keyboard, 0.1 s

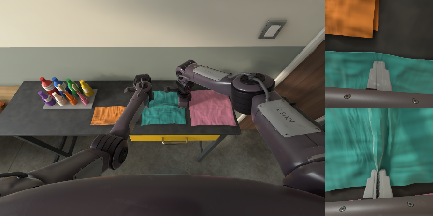R 109 705 457, 1 100 0, 4 0 100, 2. L -92 705 464, 0 100 0, 4 0 100, 0. Base. Head 0 57. Camera 1568, 0 84 54, 100 0 0

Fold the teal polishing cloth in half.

R> z2 L> r3
